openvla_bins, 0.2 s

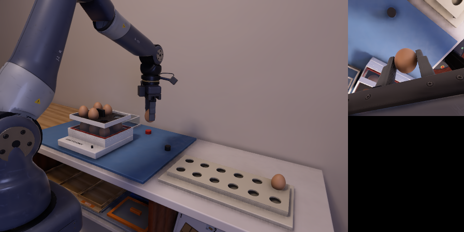R -91 -1 848, -5 96 29, 37 29 -88, 40. Base. Camera 426, 6 -95 -29

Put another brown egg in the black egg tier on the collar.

94 112 148 128 128 128 79 128 128 128
